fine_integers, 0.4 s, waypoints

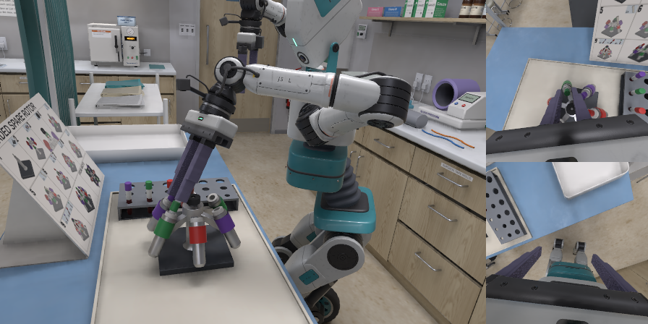R 299 58 281, 0 0 -100, 0 -100 0, 128. L 283 629 158, 25 46 -85, 76 -64 -12, 25. Base. Camera 13 1221 486, 22 -90 -37, -96 -26 6
29893,5752,28095,-31416,-7,0,12800,28333,62911,15821,-25062,-11245,-6129,2541,0,0,0

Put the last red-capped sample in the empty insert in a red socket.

29906,5740,28091,-31412,-7,2,12800,30690,58208,17477,-24592,-14630,-4742,2541,0,-1,-2
